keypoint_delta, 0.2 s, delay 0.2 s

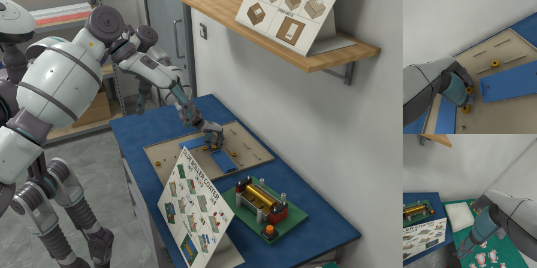R -125 474 809, 0 100 1, 93 0 -38, 119, tips 21 -14 152, 30 130 154, 6 130 155. L 0 1092 1509, 0 100 -1, -80 -1 -60, 25, tips 22 -35 153, 30 -81 155, 6 -81 154. Base. Camera 1118, -3 56 83, 100 6 0

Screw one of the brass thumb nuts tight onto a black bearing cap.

R500499500 L500501500516499513481499486t501489498i500507498m500504499 B500500500
